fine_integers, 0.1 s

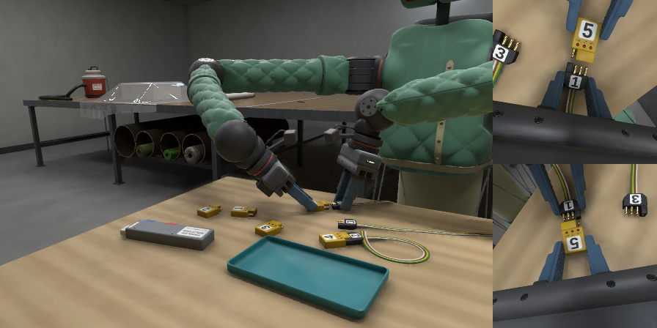R 693 -97 19, -51 53 -67, 72 69 0, 31. L 639 -41 16, 21 -22 -95, -72 -70 0, 31. Camera 1352 275 288, -75 -62 -24, -63 77 -2
69253,-9737,1850,-9240,-21564,-4032,3089,63903,-4068,1551,27526,-11645,4343,3105

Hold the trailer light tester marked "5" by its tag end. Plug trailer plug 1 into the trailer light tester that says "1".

69102,-9542,1807,-9236,-21564,-4037,0,63729,-3896,1578,27466,-11688,4354,124
